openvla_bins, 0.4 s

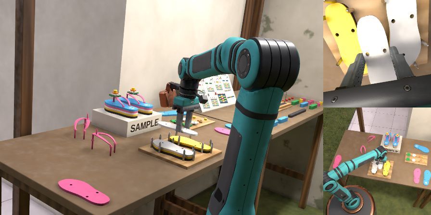R 81 76 1477, -12 96 24, -62 11 -78, 45. Camera 526, 11 -96 -25

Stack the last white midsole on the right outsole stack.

161 137 148 128 127 126 97
